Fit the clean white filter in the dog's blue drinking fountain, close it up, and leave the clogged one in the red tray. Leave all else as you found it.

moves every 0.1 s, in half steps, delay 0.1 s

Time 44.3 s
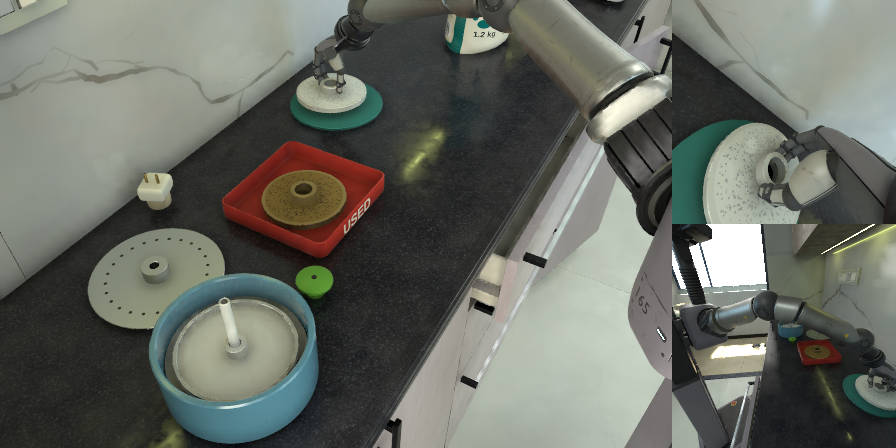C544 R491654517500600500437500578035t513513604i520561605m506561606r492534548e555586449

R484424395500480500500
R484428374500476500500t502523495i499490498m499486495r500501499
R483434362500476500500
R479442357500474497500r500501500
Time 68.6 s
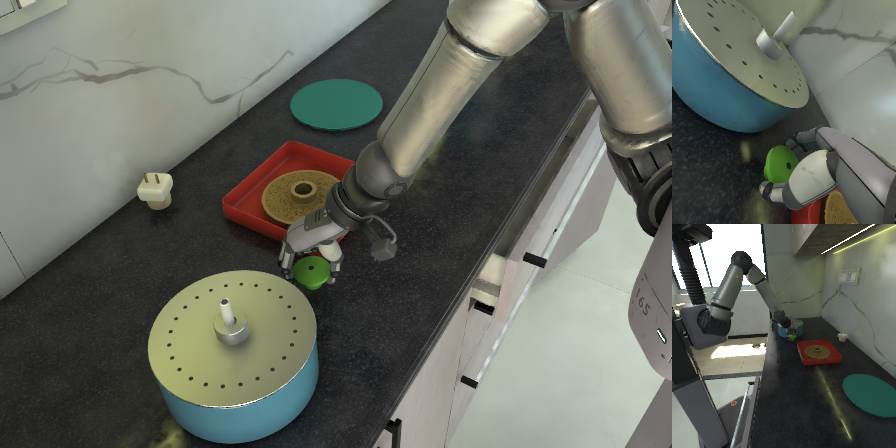C544 R486655391500600499400500503031t513515604i520561605m505556605r492534549e550549387

R470374451500492500500
R462378439500490500500
R454386424499488502500r500501499
R446396415499488502500
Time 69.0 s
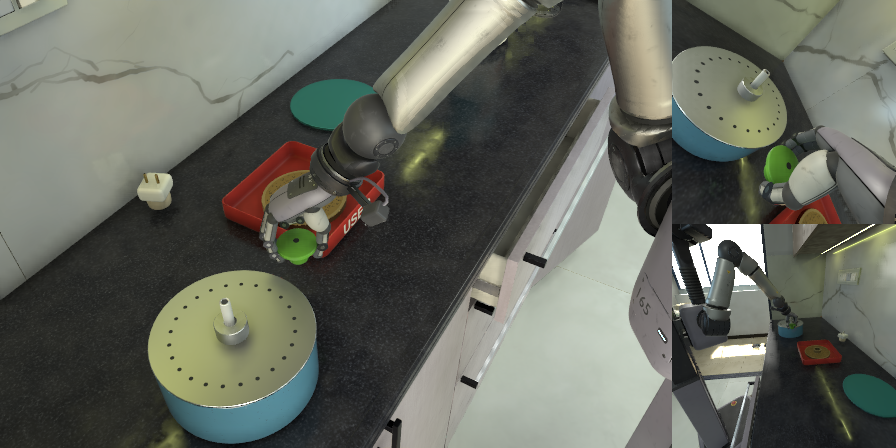C544 R482637385500600499400500499031t513515604i520561605m505556605r492535548e560543392

R441408406499486502500
R436422399497486500500
R438444400497484500500
R443468410497486500500
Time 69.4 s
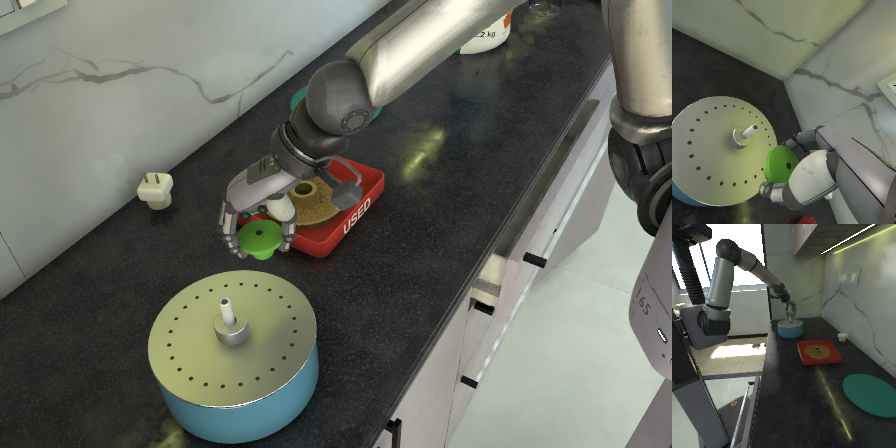C544 R473622371499600499400499492031t513515604i520561605m505556605r492536547e560543392

R457496433499490502500
R475516458499494502500
R490520478
hold
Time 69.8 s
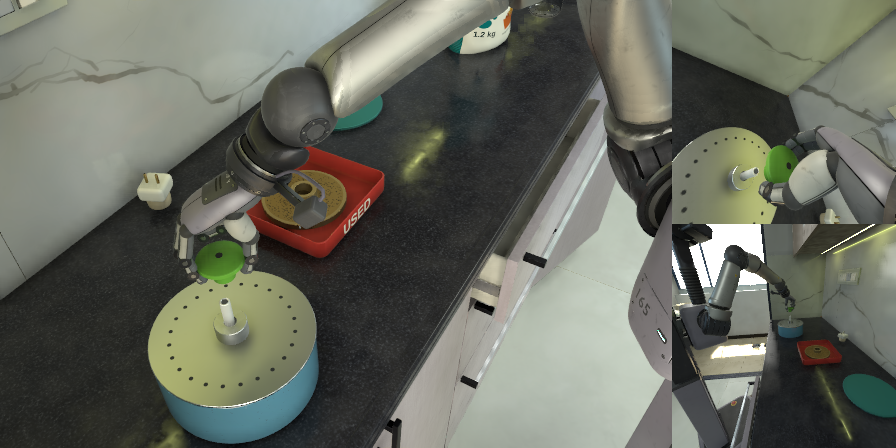C544 R465619360500600498401499486031t513515604i520561605m505556605r492536547e554547388

hold
hold
hold
hold
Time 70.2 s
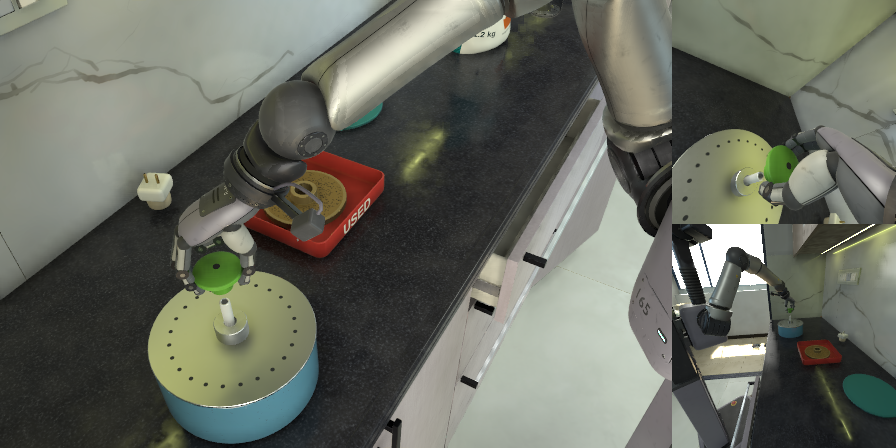C544 R465621358499600498401499486031t513515604i520561605m505556605r492536547e553547387

hold
R500510500499500502500
R500520500
R500528500
R500530500500500503500
R500526500
